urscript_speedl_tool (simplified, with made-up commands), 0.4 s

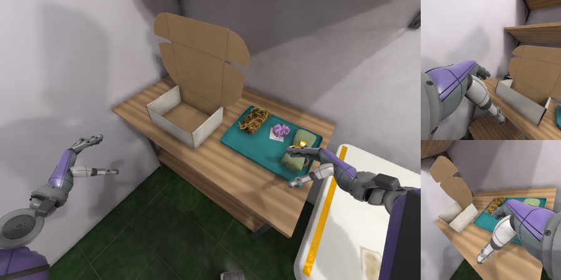R 229 405 227, -80 57 20, 29 6 96, 96, tips 15 -12 123, 21 106 124, 4 106 125, -13 107 122. L -310 408 266, 58 50 64, 52 38 -77, 96, tips 15 12 123, 21 -106 124, 4 -106 125, -13 -107 122. Base. Head -9 52. Camera 1333, 0 79 62, 100 0 0

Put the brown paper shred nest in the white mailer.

right: speedl(in_tool([0.000, 0.000, 0.000, 0.00, 0.00, 0.00]), a=5)
right: rq_move(0)
right: set_thumb([0.000, 0.000, 0.000])
right: set_index([0.000, 0.000, 0.000])
right: set_middle([0.000, 0.000, 0.000])
right: set_ring([0.000, 0.000, 0.000])
left: speedl(in_tool([0.000, 0.000, 0.000, 0.00, 0.00, 0.00]), a=5)
left: rq_move(0)
left: set_thumb([0.000, 0.000, 0.000])
left: set_index([0.000, 0.000, 0.000])
left: set_middle([0.000, 0.000, 0.000])
left: set_ring([0.000, 0.000, 0.000])
set_base([0.080, 0.006, -0.004])
set_head([0.00, 0.00])
